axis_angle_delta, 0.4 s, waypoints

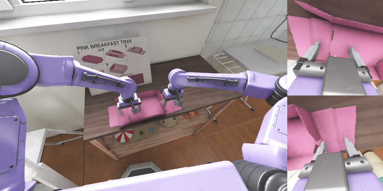R 457 -216 22, 0 0 -100, 13 -99 0, 60. L 450 19 14, 0 0 -100, 13 -99 0, 94. Base. Camera 119 -10 575, 60 -9 -79, -14 -99 0

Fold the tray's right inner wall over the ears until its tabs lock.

right position: 3.6 -9.4 -0.4; rotation: -0.99 0.15 0.01 0.8; gripper: 2.8
left position: 0.0 0.0 -1.7; rotation: -0.16 0.94 0.31 0.3; gripper: 9.4
base: 0.0 0.0 0.0
